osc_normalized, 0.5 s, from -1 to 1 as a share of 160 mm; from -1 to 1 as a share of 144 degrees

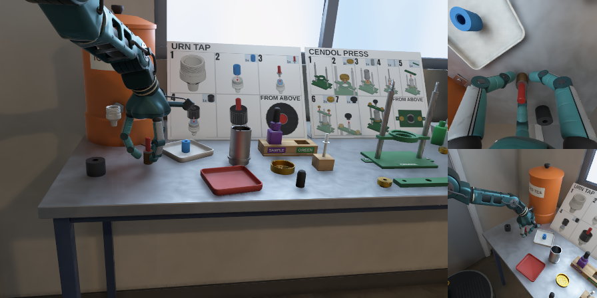R 561 -67 28, 1 2 -100, -95 32 -1, 30, tips 0 -23 153, 20 11 153, -21 12 152. Base. Camera -236 -262 334, 94 2 -34, 4 -100 5

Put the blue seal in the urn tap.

[0.005, 0.000, 0.174, 0.000, 0.000, 0.000, 0.55, 0.000, 0.000, 0.000, 0.000, 0.000, 0.000, 0.000, 0.000, 0.000, 0.000, 0.000, 0.000]
